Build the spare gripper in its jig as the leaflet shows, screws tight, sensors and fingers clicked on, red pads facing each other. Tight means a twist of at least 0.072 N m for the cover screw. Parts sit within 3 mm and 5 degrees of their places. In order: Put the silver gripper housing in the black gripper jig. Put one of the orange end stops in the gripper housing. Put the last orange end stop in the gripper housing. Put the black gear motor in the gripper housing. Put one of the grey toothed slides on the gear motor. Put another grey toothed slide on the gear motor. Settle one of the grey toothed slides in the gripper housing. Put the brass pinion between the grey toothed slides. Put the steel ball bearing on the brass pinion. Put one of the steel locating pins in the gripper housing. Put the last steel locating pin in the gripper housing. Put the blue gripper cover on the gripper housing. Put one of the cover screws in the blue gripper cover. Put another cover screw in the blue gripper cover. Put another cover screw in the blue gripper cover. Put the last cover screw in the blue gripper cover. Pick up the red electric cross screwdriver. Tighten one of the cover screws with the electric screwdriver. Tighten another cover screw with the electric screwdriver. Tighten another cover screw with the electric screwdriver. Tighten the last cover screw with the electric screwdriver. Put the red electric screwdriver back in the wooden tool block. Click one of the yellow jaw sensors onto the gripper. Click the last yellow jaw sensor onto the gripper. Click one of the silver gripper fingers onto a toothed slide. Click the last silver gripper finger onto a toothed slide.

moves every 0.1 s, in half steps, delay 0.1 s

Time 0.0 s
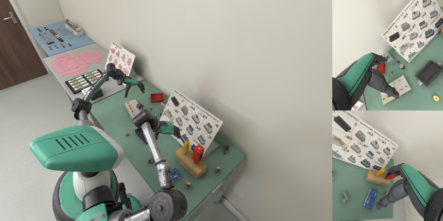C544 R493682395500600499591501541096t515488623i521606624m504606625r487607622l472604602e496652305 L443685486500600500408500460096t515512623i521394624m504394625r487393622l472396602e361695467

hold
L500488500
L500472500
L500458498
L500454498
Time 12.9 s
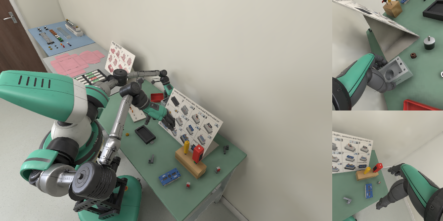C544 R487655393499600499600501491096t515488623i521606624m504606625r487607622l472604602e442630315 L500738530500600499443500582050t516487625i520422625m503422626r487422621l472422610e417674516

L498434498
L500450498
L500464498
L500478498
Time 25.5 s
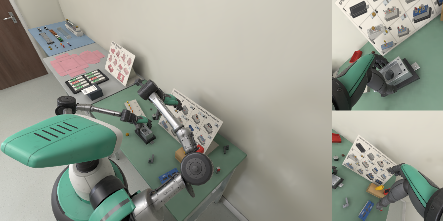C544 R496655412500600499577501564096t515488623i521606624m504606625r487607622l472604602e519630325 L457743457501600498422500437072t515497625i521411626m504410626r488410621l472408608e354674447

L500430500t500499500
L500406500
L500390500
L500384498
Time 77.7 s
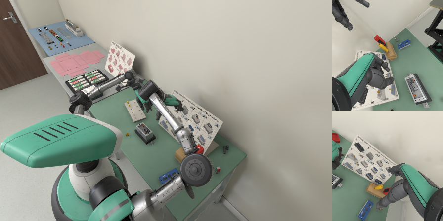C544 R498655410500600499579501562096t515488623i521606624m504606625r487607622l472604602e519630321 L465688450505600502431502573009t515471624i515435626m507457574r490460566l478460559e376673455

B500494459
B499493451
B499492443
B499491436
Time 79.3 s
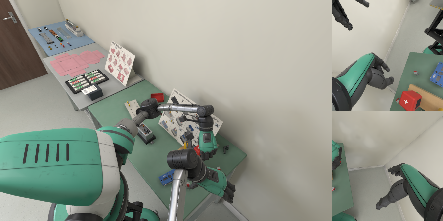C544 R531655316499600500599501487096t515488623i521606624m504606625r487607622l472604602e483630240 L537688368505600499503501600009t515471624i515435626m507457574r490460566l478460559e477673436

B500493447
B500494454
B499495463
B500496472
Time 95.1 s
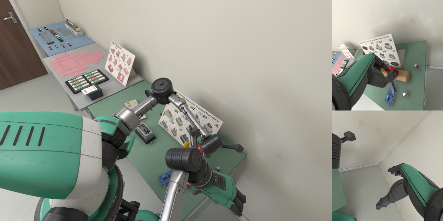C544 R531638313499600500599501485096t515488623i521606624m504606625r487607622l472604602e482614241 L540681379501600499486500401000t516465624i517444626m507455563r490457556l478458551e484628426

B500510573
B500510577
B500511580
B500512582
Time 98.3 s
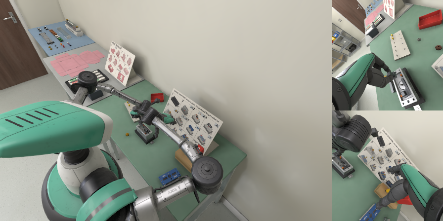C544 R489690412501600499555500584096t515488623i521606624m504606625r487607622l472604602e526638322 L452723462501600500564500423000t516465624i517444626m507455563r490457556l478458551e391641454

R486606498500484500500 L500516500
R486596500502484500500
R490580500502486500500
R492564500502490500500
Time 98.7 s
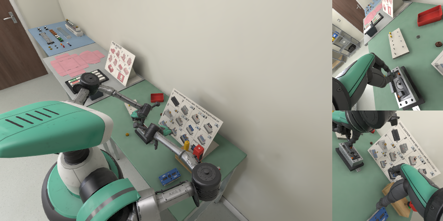C544 R486716412500600500542500591096t515488623i521606624m504606625r487607622l472604602e527651323 L452727462501600500564500423000t516465624i517444626m507455563r490457556l478458551e392643454

R494548500500492500500
R496534500500494500500
R498518498
hold
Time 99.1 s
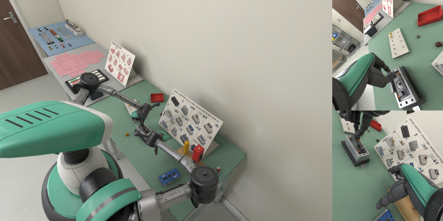C544 R485725412500600500537500593096t515488623i521606624m504606625r487607622l472604602e526655323 L452727462501600500564500423000t516465624i517444626m507455563r490457556l478458551e392643454

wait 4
R500500500
L498498500
hold
hold
hold
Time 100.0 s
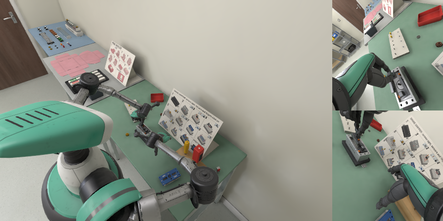C544 R485725412500600500537500593096t515488623i521606624m504606625r487607622l472604602e526655323 L452727462501600500564500423000t516465624i517444626m507455563r490457556l478458551e392643454

L500508500498496506500
L500516502496494512500
L500516502498496510500
L500512500
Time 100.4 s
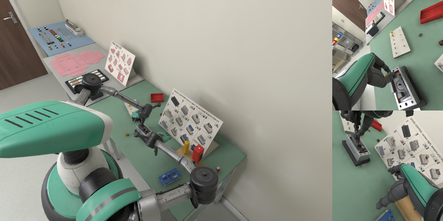C544 R485725412500600500537500593096t515488623i521606624m504606625r487607622l472604602e526655323 L452730463495600499566502425000t516465624i517444626m507455563r490457556l478458551e396644454

L500506500500500502500
hold
hold
hold
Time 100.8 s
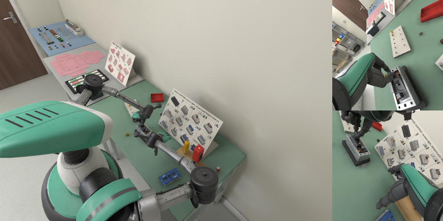C544 R484725412500600500537500593096t515488623i521606624m504606625r487607622l472604602e526655323 L452731463494600499566503425000t516465624i517444626m507455563r490457556l478458551e397645454

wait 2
L500500502498500500500
L500502502
L500504500
L500506498
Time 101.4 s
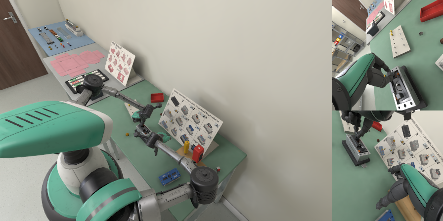C544 R485725412500600500537500593096t515488623i521606624m504606625r487607622l472604602e526655323 L452731463494600498566502425000t516465624i517444626m507455563r490457556l478458551e397645454

L500506498
L498508498
L498508498
L498508498
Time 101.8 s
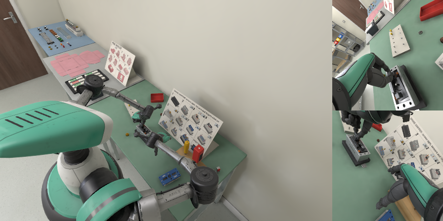C544 R485725412500600500537500593096t515488623i521606624m504606625r487607622l472604602e526655323 L452733463494600498566502425000t516465624i517444626m507455563r490457556l478458551e397646454

L498508498
L498508498
L500508500
L500506500
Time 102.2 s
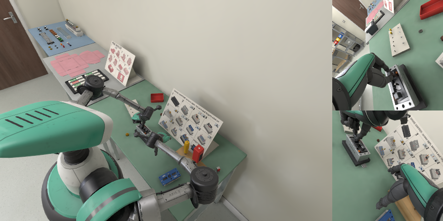C544 R485725412500600500537500593096t515488623i521606624m504606625r487607622l472604602e526655323 L451735463494600498566502425000t516465624i517444626m507455563r490457556l478458551e398647454

L498506498
hold
L500498500
L498498500
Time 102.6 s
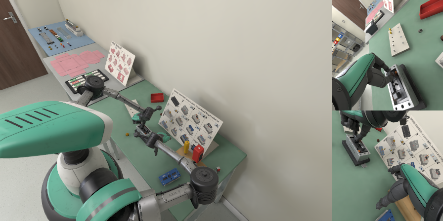C544 R485725412500600500537500593096t515488623i521606624m504606625r487607622l472604602e526655323 L451735463494600498566502425000t516465624i517444626m507455563r490457556l478458551e398647454

hold
hold
hold
hold
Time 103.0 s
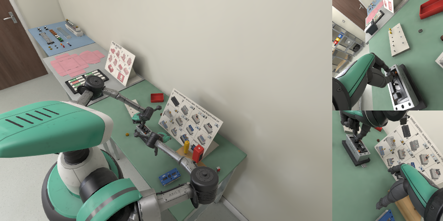C544 R485725412500600500537500593096t515488623i521606624m504606625r487607622l472604602e526655323 L451735463494600498566502425000t516465624i517444626m507455563r490457556l478458551e398647454

Lt502484495i502517493
Lt501495498i501506498
L498500498t500501500i500499500
Lt500501500i501498500
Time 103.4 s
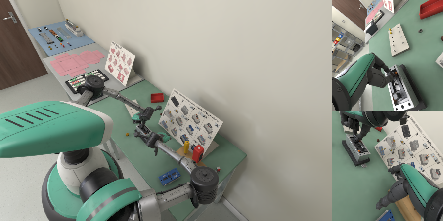C544 R485725412500600500537500593096t515488623i521606624m504606625r487607622l472604602e526655323 L451735463494600498566502425002t516466624i517443626m507455563r490457556l478458551e397647454

Lt500501500i500498500
Lt500502500i500498500
L500500500t500505500i499493500m500500502r500501501l500501501
Lt500506500m500502504r500500503
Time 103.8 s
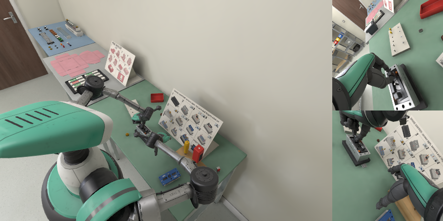C544 R485725412500600500537500593096t515488623i521606624m504606625r487607622l472604602e526655323 L451735463494600498566502425006t516469624i517440626m507455563r490457556l478458551e397647454

Lt500503500m500501507r500501504l500502503
Lt499500500i499498500m500500504r500503504l501502506
L500496500m500500503r500502506l501501504
R504498496 L500486500m500500502l501500503
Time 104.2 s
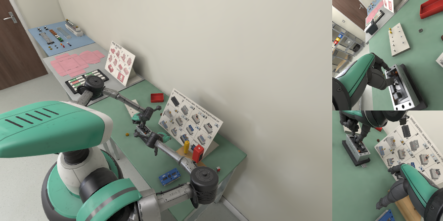C544 R485725412500600500537500593096t515488623i521606624m504606625r487607622l472604602e526655323 L451735463494600498566502425011t515472625i515434626m507456569r490460562l478460557e397647454

R508496490 L500476500l500500502
R512494484 L500468500m500500502r500500502
R516492480 L502468498m500500502r500500502
R520492476 L510476488500498498500m499500502l501500501
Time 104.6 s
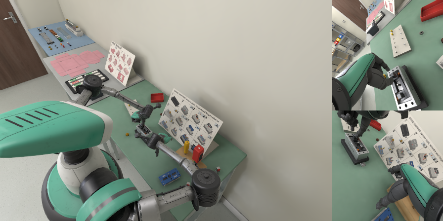C544 R487724409500600500537500593096t515488623i521606624m504606625r487607622l472604602e528654319 L451729463494600498566502425011t515472625i515434626m507457572r490460565l478460559e395645454

R522492476 L520486478502494498500m499500502
R518494480 L530494466502492496500m500500502
R512496486 L538498458502492494500
R506498492 L534502460502494496500e538500494
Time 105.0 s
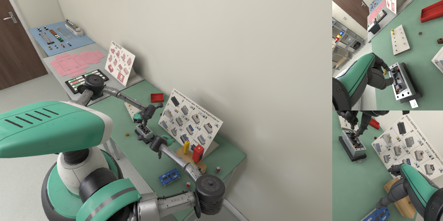C544 R491723405500600500537500593096t515488623i521606624m504606625r487607622l472604602e529653314 L457728456497600499570501428011t515471625i515434626m506457574r490460566l479460559e401645454

R502498496 L528506468502494496500
L518510480
L508514492
L502518498
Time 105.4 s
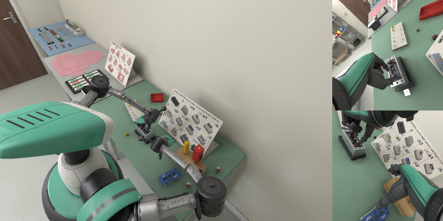C544 R491723404500600500537500593096t515488623i521606624m504606625r487607622l472604602e530653313 L461730451499600500572501430011t515471625i515434626m507457574r490460566l479460559e406646452

L498522500
L498520500
L500516500
L500512500
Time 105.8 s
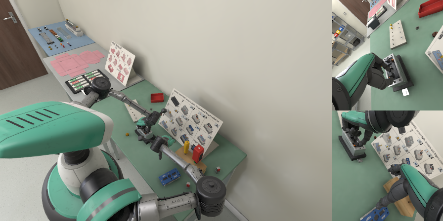C544 R491723404500600500537500593096t515488623i521606624m504606625r487607622l472604602e530653313 L461734451499600500572500430011t515471625i515434626m507457574r490460566l479460559e407648452

L500508500
hold
hold
Lt500497500i500505500
Lt500495500i500507500
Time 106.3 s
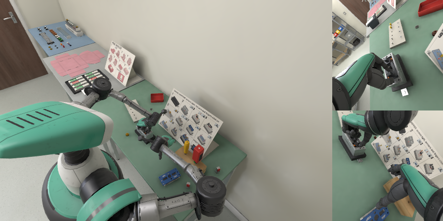C544 R491723404500600500537500593096t515488623i521606624m504606625r487607622l472604602e530653313 L461735451499600500572500430011t515471625i515434626m507457574r490460566l479460559e408649452

Lt500495500i501507500
Lt500495500i501508500
Lt500495500i501507500
Lt500499500i500504499
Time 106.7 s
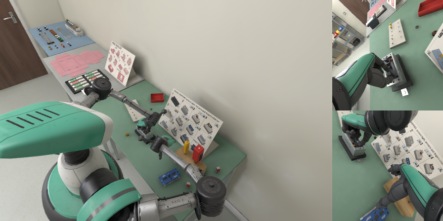C544 R491723404500600500537500593096t515488623i521606624m504606625r487607622l472604602e530653313 L461735451499600500572500430002t515466625i516442627m507457574r490460566l479460559e408649452

Lt501491497i502511496m500500499r500500499l500500499
Lt501483494i503518492m500500497r500500497l500500497
Lt503475490i504520490
Lm500500497r500500497
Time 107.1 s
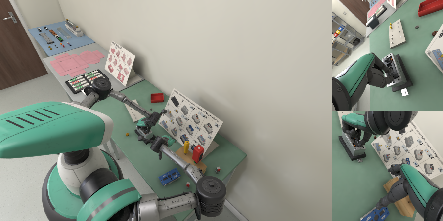C544 R491723404500600500537500593096t515488623i521606624m504606625r487607622l472604602e530653313 L461735451499600500572500430001t515467625i516445626m507457572r490460564l479460557e408649452

Lt503474490i504523490m500500497r500500497l501499498
Lt503476491m500500497l501499498
Lm500500497r500500497l501499498
Lt503477492i504525489m500500497r500500497l500500498
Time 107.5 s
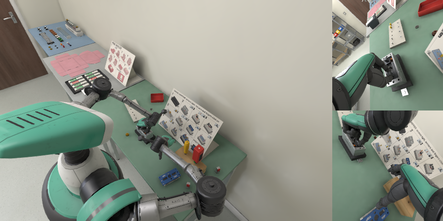C544 R491723404500600500537500593096t515488623i521606624m504606625r487607622l472604602e530653313 L461735451499600500572500430000t515464624i517444626m507457569r490460561l479460555e408649452

L500500500500504500500
L500500500500508500500m500500497r500499497l500500498
L500500500500508500500
L500500500500508500500
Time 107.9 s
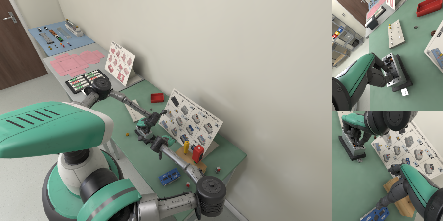C544 R491723404500600500537500593096t515488623i521606624m504606625r487607622l472604602e530653313 L461735451499600500569501428000t514465625i516444626m507457565r490459558l479459552e407649452

Lt504477491m500499498r500499499l500499499
hold
hold
Lm500499499r499499499
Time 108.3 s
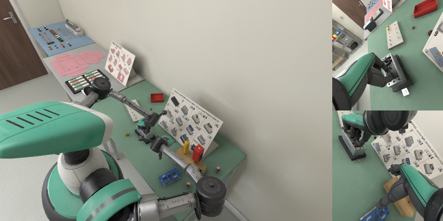C544 R491723404500600500537500593096t515488623i521606624m504606625r487607622l472604602e530653313 L461735451499600500567501426000t514465625i516444626m507455562r490458556l478458551e407649452

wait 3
L502500502
L500500502500498500500
L500500502
hold
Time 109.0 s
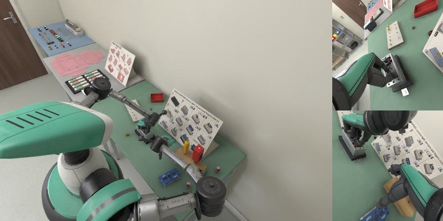C544 R491723404500600500537500593096t515488623i521606624m504606625r487607622l472604602e530653313 L461735451499600500568501426001t515465625i516444626m507455562r490458556l478458551e407649452

hold
Lt503482494i503518493r500499500
Lt501494498i501506498r500499500
Lt500501500i500499500r500501500
Lt500501500i500499500r500501500
Lt500502500i500498500
Li500498500
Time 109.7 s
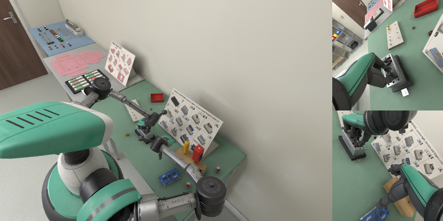C544 R491723404500600500537500593096t515488623i521606624m504606625r487607622l472604602e530653313 L461735452499600500568501426004t514468625i516442627m507455562r490458556l478458551e407649452

Lt500505499i499493499m500500502r500500501l500501501
Lt501507499i499492499r500502503l500500503
Lt501505500i499494499m500501507r500501506l500501503
Lt501501500m500502508l501503504
